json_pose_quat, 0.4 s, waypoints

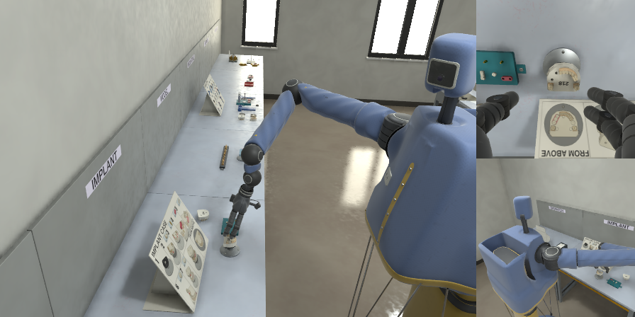R 681 -307 124, 32 3 -95, 1 100 4, 100, tips 0 -67 177, 15 56 178, -15 55 178. Base. Camera 607 1046 1139, 4 -89 -45, -100 -6 4
{"arm": {"position": [0.681, -0.307, 0.124], "rotation": [0.160, 0.009, 0.987, 0.019], "gripper": 0.100, "thumb": [0.000, -0.067, 0.177], "index": [0.015, 0.056, 0.178], "middle": [-0.015, 0.055, 0.178]}, "base": [0.000, 0.000, 0.000]}

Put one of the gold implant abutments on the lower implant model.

{"arm": {"position": [0.674, -0.357, 0.134], "rotation": [0.142, 0.095, 0.985, 0.035], "gripper": 0.067, "thumb": [0.000, -0.052, 0.177], "index": [0.015, 0.037, 0.164], "middle": [-0.015, 0.034, 0.160]}, "base": [0.000, 0.000, 0.001]}
